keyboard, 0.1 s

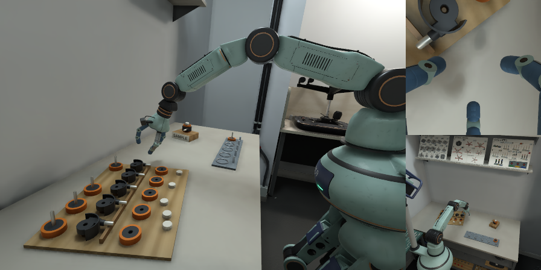R -203 304 792, -39 92 3, -40 -20 89, 69, tips 0 -43 146, 37 21 147, -37 21 146. Base. Camera 391, 2 29 96, 100 -9 0

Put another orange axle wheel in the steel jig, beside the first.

> a16 s17 e1 j2 x1
